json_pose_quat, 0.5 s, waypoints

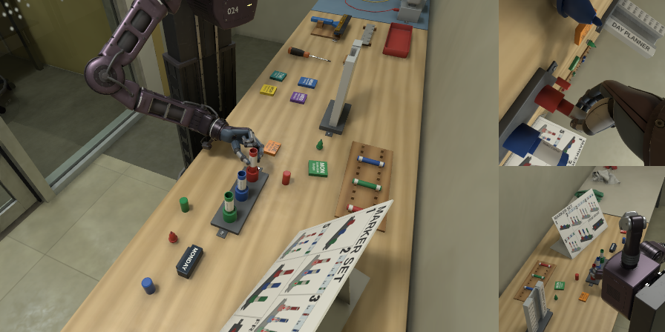R 406 -205 85, 93 -30 -20, 31 95 2, 17, tips 13 24 105, 19 53 105, 5 54 105, -9 36 47, -18 35 43. Base. Camera 839 -622 695, -50 47 -73, 67 74 2
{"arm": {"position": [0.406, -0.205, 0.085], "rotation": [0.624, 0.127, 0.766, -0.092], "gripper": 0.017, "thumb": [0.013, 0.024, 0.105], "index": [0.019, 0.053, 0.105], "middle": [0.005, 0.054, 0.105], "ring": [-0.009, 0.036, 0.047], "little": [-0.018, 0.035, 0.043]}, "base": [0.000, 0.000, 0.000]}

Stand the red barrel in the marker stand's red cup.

{"arm": {"position": [0.405, -0.205, 0.071], "rotation": [0.624, 0.126, 0.766, -0.092], "gripper": 0.002, "thumb": [0.014, 0.037, 0.101], "index": [0.018, 0.045, 0.103], "middle": [0.005, 0.049, 0.103]}}
